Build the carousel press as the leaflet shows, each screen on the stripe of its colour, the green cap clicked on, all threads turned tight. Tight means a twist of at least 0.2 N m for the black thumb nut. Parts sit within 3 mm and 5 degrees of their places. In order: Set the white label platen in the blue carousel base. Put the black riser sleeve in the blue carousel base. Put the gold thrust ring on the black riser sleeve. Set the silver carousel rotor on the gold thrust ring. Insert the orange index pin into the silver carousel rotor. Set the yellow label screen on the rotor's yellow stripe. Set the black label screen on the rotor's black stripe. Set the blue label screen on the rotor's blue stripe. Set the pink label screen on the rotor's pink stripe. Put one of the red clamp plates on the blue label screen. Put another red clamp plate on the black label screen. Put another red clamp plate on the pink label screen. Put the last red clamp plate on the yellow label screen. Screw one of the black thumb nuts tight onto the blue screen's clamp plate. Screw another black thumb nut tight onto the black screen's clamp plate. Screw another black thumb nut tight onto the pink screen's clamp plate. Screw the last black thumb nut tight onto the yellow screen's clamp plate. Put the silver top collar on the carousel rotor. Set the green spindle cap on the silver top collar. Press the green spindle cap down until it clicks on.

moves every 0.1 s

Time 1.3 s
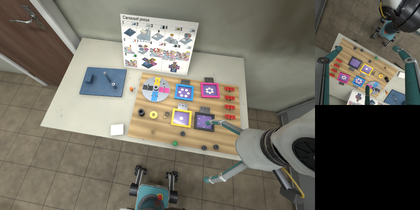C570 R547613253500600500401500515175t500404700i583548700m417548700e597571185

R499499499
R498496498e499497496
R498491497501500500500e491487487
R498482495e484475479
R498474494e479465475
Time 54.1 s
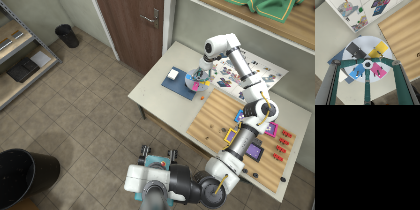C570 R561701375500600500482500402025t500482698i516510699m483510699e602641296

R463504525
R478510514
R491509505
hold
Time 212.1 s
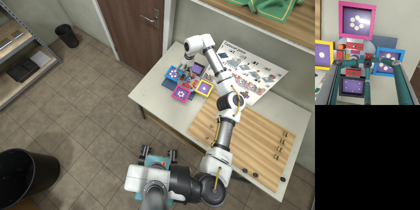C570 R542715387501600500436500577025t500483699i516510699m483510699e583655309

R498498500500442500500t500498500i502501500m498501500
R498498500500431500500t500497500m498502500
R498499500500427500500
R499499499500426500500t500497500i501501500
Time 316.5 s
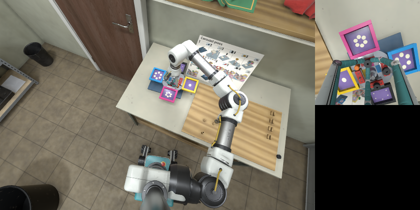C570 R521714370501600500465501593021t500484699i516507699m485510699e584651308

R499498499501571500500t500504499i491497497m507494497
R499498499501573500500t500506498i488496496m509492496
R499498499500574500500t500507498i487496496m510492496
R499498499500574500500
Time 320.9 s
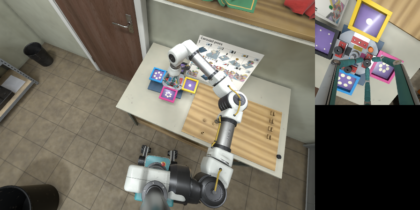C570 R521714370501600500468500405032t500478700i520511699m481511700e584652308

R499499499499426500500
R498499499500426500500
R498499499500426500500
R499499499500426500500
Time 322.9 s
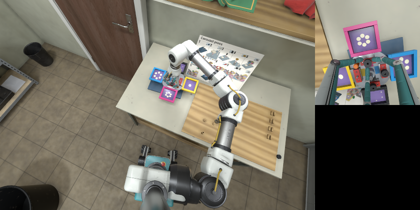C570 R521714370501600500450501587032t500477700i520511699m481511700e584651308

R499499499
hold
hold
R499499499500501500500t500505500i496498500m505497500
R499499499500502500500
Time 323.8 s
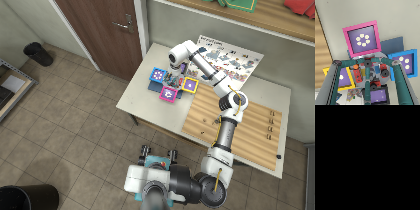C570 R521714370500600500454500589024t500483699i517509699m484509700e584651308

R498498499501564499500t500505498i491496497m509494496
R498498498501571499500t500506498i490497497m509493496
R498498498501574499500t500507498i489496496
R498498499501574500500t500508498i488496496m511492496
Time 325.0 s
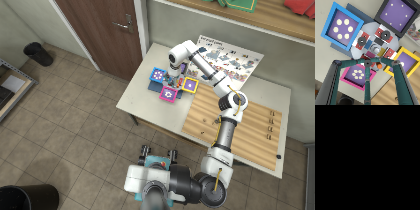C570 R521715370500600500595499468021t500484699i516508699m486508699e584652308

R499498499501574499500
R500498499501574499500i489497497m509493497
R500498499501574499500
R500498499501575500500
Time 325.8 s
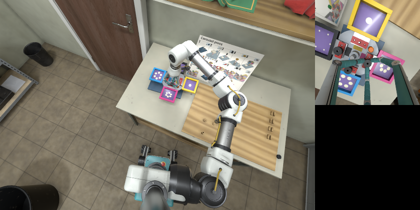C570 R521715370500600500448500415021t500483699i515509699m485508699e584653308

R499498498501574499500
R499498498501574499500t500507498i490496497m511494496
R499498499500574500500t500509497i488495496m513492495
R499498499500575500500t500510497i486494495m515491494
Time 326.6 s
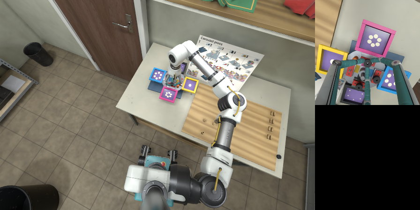C570 R521715370501600500418500557021t500484698i515508699m485508699e584654308

R498497499500510500500t500508498i488495496m513492495
Rt500511497i485493495m517491494
Rt500512496i483491493m518490493
Rt500507498i489495496m512493496
R499497498500498500500t500503499i494497498m506497498
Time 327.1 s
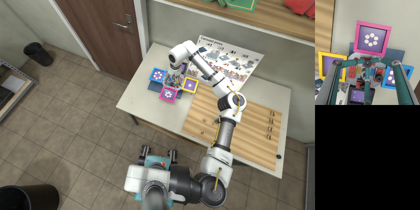C570 R521715370500600500423500564021t500484698i515508699m485508699e583654308

R499496498500494500500t500500501i500500501m500501500
R499496498500480500500t500499500i501501500m499500500
R499496499500459500500t500499500i501501500m499500500
R499498499500441500500t500498499i502501499m499501499
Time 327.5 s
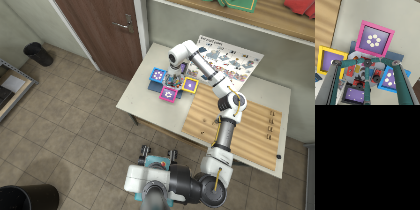C570 R521714370500600500412500548025t500482699i516510699m482509700e583653308

R499499499500431500500t500498500i502501500
R499499499500428499500t500498500m499501500
R499499499500427499500
R499499499499426499500t500499500i501500500m498501500
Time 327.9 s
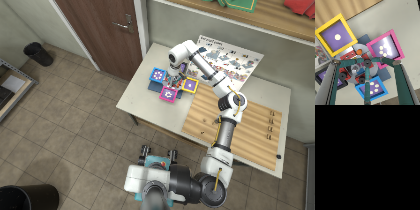C570 R521714370500600500402500481028t500480699i518511699m482510699e583653308

R499499499499426500500t500498500
R499499499499426500500i501501500m499501500
R499499499500426500500
R499499499500426500500
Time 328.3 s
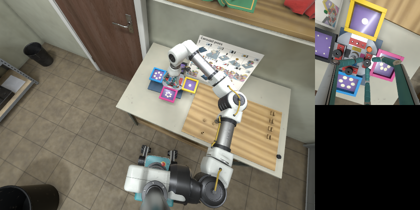C570 R521714370501600500458500409032t500478699i519511699m480511699e583652308

R499499499500426500500
R499499499499426500500
R499499499499426500500
R499499499499426500500
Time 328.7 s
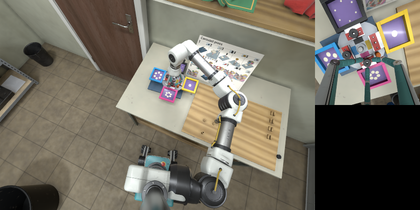C570 R521714370501600500540499408032t500478699i519511699m480511699e583652308

R498499499500426500500
R499498499500426500500
R499498499500426500500
R499499499499427500500
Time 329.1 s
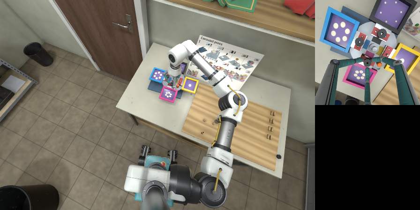C570 R521714370501600500591499459032t500478699i519511699m480511699e584652308

R499499499499427500500
R499499499499426500500
R499499499500426501500
R499499499499426501500
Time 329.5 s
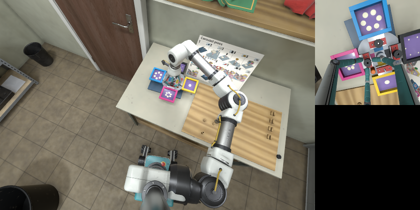C570 R521714370501600500587499549032t500478699i519511699m480511699e584651308

R499499499499426500500
R499499499499426500500
R498498499500426500500
R499499499500426500500
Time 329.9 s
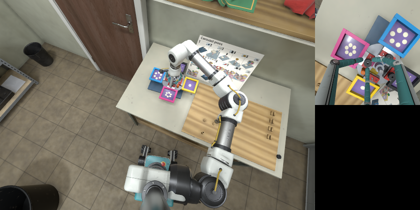C570 R521714370501600500531500595032t500478699i519511699m480511699e584651308

R499501499500426500500
R499502499500439500500
R499501499499461500500
hold
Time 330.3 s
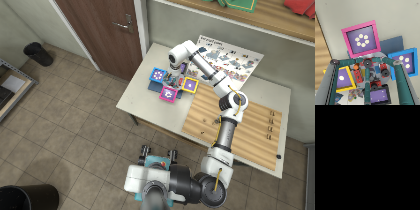C570 R521715370500600500452500588032t500478699i519511699m480511699e584651308

hold
hold
hold
R499499499501501500500t500501500i499499500m502499500
R499499499501502500500t500503500i497498500m504498500
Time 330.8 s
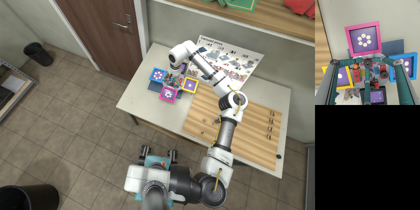C570 R521715370501600500448501585032t500478699i519511699m481511699e584651308

R499499499500504500500m504498500
R499499499500509500500t500503500i497498500m503498500
R499499500500527500500t500499500i500500501m501500500
R499498499500548500500t500505498i492496497m508495497
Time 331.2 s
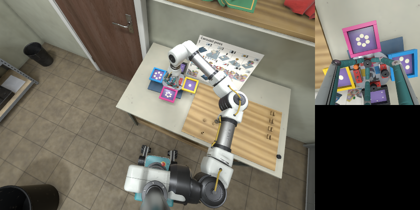C570 R521715370500600500458500591025t500481699i517509699m484510699e584651308

R499498499501564499500t500512496i483490493m518490493
R499499499500571499500t500519493i474485488m526484488
R499498498501573499500t500519493i473486488m525483488
R499498498501574500500t500518494i474487489m523482489
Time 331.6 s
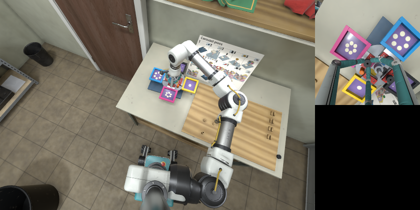C570 R521715370501600499531500595020t500484697i515508698m488511698e583652308

R499498498501574500500t500511497i482492493m514486493
R499498499501575500500i481491493m515485493
R499498499501575500500t500514495i478489491m518484491e500498500
R498498499501574500500t500517494i476488490m521483490
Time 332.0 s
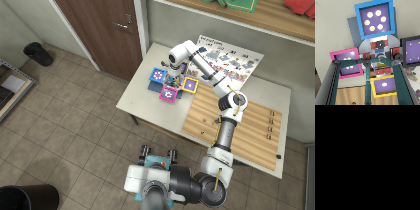C570 R521715370501600500592499540020t500483698i515508698m487510698e584652308

R498498499501574500500t500511497i483492494m514487494
R499498499500574500500
R499498499500574500500
R499498499500574500500i484493494
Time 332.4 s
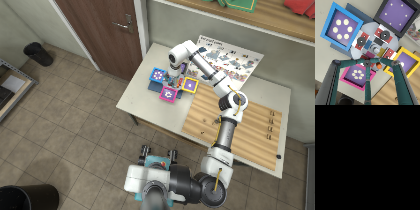C570 R521715370500600500595500468020t500483698i515508698m487509699e584652308

R498498499501575499500
R498498499501575499500
R498498499501574499500t500511497i485493495m513488494
R499498499501574500500
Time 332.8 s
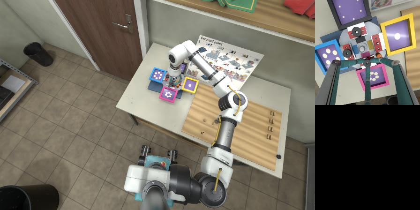C570 R521715370501600500529500404020t500483698i514508698m487509699e584652308

R499498499501574500500
R499498499500575500500
R499498499500574500500t500510497i486494495
R499498499500574500500m513489494
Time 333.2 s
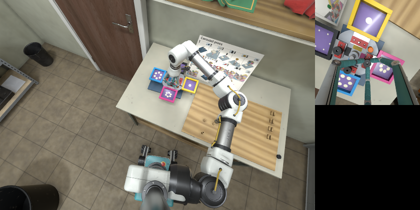C570 R521715370500600500448500415020t500483698i514508699m486509699e584652308

R499498499501574499500
R499498499501575499500t500511497i486493495m513488494
R499498499500575500500
R499498499500574500500t500512496i486492494m515488493
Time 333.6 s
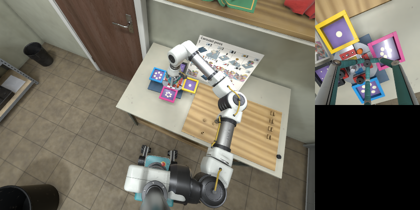C570 R521715370501600500402501482020t500483698i514508699m486509699e584653308

R500498499500574500500
R499498499501570500500i485492494m515487493
R499498498501551500500t500512496i484491494m516487493
R499498498500529500500t500513495i483491493m517486492
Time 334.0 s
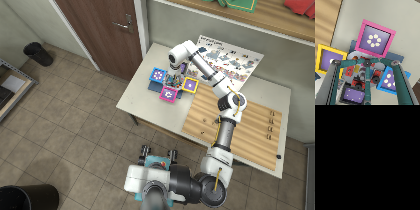C570 R521715370500600500417500556020t500483698i514508698m486509699e584654308

hold
Rt500515495i480489492m520484491
Rt500517495i479487491m522483490
Rt500518494i478487490m523483489
R499497499500498500500t500509497i489493496m512491495
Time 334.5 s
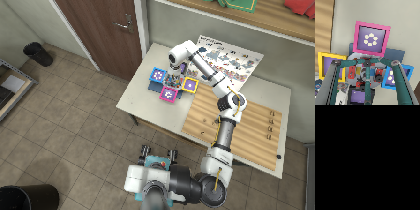C570 R521715370500600500423501564020t500483698i514508698m486509699e584654308

R499496499500495500500t500500499i500500501m500500501
R499495499500491500500t500499500i501501500m499500500
R499495499500486499500t500499500i501501500m499501500
R498497499500472499500t500498500i501500499m499501499
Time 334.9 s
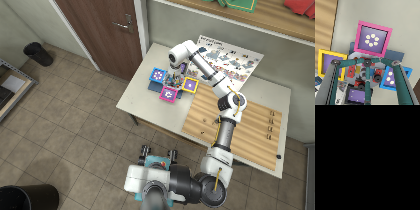C570 R521714370500600500418501558024t500482698i516510699m484510699e583653308

R498498499500453500500t500498500i501500499m499501499
R498499500500436500500
R499499500500427500500m499500500
R499499499500423500500i501500500
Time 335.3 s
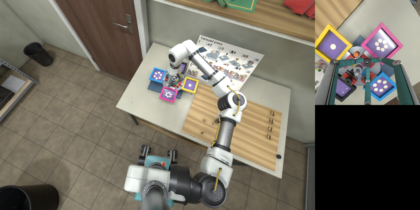C570 R521714371501600500400501500027t500479698i517510698m483511699e583653308

R498499499499422500500t500499501i503501501m497501501
R499499499499421500500
R499499499499421500500
R499499499500422500500t500499500i501501500m499500500
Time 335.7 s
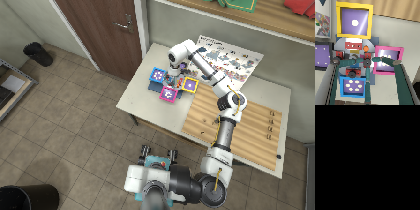C570 R521714371501600499438500422031t500478699i519511699m481512699e583652309

R499499499500422500500t500498501i501501500m499500500
R499499499500422500500m499500500
R499499499500422500500
R499499499500422500500
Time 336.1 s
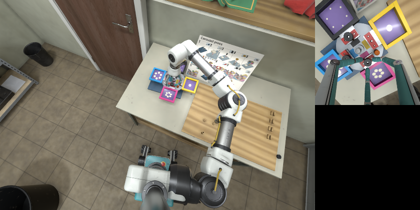C570 R521714371501600500521500402034t500476700i520512699m480512700e583652308

R499498499499422500500
R499498499499421500500
R498499499499421500500
R499499499500421500500
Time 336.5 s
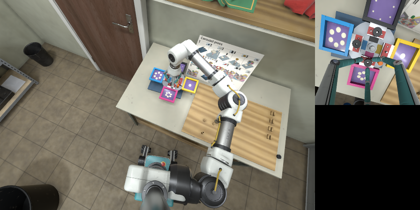C570 R521714371501600500589499455034t500476700i520512699m480512700e583651308

R499499499500422500500
R499499499500422500500
R499499499499422500500
R499499499499422500500
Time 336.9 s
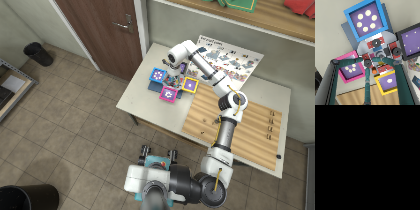C570 R521714371501600500591499541034t500476700i520512699m480512700e583651308

R499498499499422500500
R499498499499422500500
R499499499499422500500
R499500499499422500500
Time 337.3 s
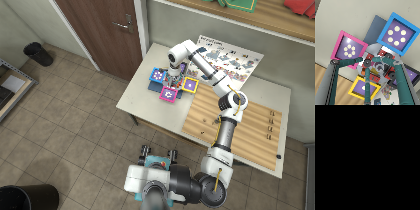C570 R521714371501600500526500597034t500476700i520512699m480512700e583651308

R499501499499421500500
R499502499500435500500
R499501499500458500500
hold
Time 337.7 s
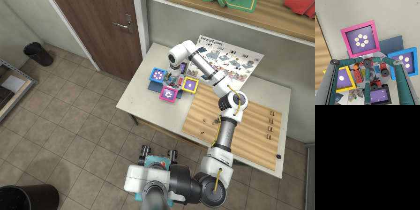C570 R521715371501600500457500590034t500476700i520512699m480512700e583651308

hold
hold
hold
Rt500503500i498499500m502498500
Rt500505500i496498500m504497500
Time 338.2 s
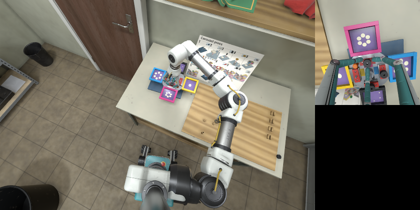C570 R521715371501600500448500585033t500477700i520511699m480511699e583651308

Rt500505500m504498500
Rt500505500i496498500m504498500
Rt500503499i497498499m504498499
Rt500509497i491494497m511494496
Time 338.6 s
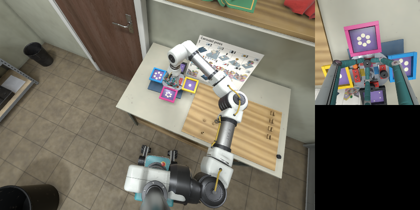C570 R521715371501600500448501585023t500482700i515509699m484509700e583651308

R498499500500501500500t500511496i488493496m514492495
R498499500500508500500t500512496i487493495m515492494
R498499499500518500500
R498499499500536500500t500512496i486493495m515491494
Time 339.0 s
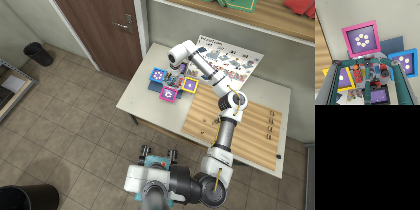C570 R521715371501600500458501591021t500483699i514507698m486509699e583651308

R498498499501553500500t500514495i483492494m517489493
R499498499501566500500t500511496i486495495m513489494
R499498499501571500500
R499498499501573500500i485495495m514488494
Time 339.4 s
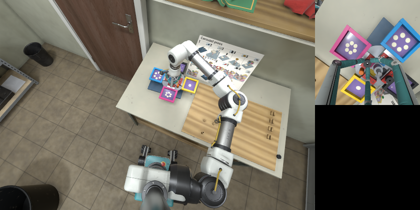C570 R520715371501600500519500598021t500483698i514507698m486509699e583652308

R499498499500573500500t500511497
R499498499500573500500
R499498499500573500500
R498498499501573499500
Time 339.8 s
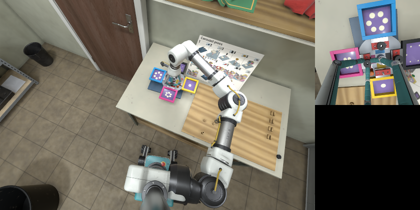C570 R521715370500600500590500544021t500483699i514508698m486509699e583652308

R498498499501573499500
R498498499501573499500
R499498499501573500500
R499498499501573500500
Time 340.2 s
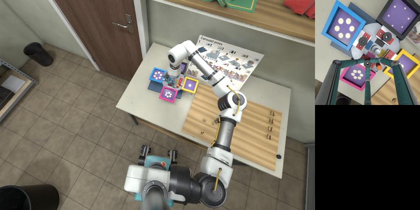C570 R521715371501600500593499463021t500483699i514508699m486509699e583652308

R499498499501573500500i484495495m514487494e500499500
R498498498501573500500
R498498499501573500500
R498498498501573500500
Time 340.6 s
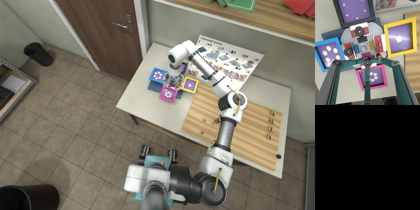C570 R521715371501600500536500407021t500483699i514509699m485508699e583652308

R498498499500573500500t500512496i482493493m516487493
R498498499500573500500t500514495i480491492m518486492
R498498499500573500500t500516495i478489491m520486491
R498498499501573500500i479489491m521487491
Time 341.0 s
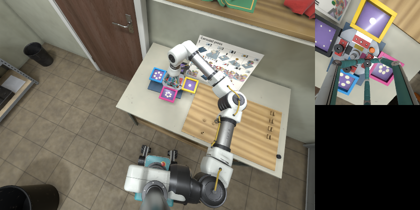C570 R521715371501600500455500411020t500483699i513509699m485507699e583653308

R498498499501573500500
R498498499501574500500m521488491
R498498499500574500500
R498498499500573500500
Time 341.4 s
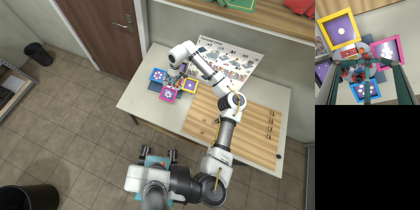C570 R520715371500600500404500473020t500483699i514508699m486507699e583653308

R498498499500573500500
R498498499501573499500i479490491m519488492
R498498499501570499500
R498498499500550500500t500515495i477494492m517484492
